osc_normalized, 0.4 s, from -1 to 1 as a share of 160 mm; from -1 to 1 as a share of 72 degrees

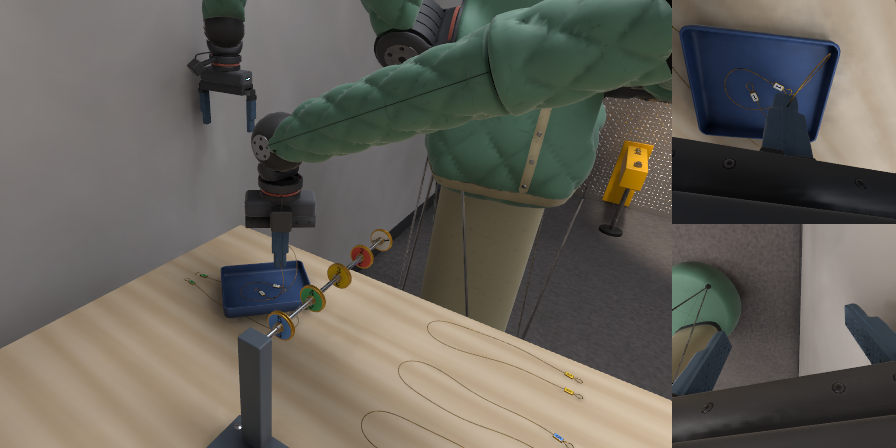R 200 -629 185, 0 0 -100, 0 -100 0, 110. L 504 -332 62, 0 0 -100, -49 87 0, 0. Camera 1076 -40 473, -84 -29 -47, -36 93 7

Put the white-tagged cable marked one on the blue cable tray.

[0.000, 0.000, 0.000, 0.000, 0.000, 0.000, -1.00, 0.210, -0.190, -0.233, 0.001, -0.001, 0.231, 1.00]
